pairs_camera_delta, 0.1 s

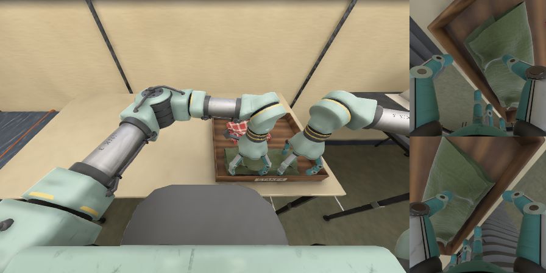R 321 104 506, 0 71 70, 0 70 -71, 100, tips 0 -58 146, 50 29 147, -50 29 147. L 151 105 508, 0 72 70, 0 -70 72, 100, tips 0 58 146, 50 -29 147, -51 -29 146. Base. Head 0 50. Camera 531, 0 -64 -77

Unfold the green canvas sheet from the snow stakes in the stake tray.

R: position x=+0 y=+5 z=-9 rotation rx=-5.6 ry=+0.0 rz=+0.0 grip=+1 thumb thumb_x=+0 thumb_y=+0 thumb_z=+0 index index_x=+1 index_y=+0 index_z=-1 middle middle_x=+0 middle_y=+0 middle_z=+0 | L: position x=+0 y=+5 z=-9 rotation rx=-5.6 ry=+0.0 rz=+0.0 grip=+1 thumb thumb_x=+0 thumb_y=+1 thumb_z=+0 index index_x=+0 index_y=+0 index_z=+0 middle middle_x=+0 middle_y=+0 middle_z=+0 | base forward=+0 left=+0 turn_left=+0.0
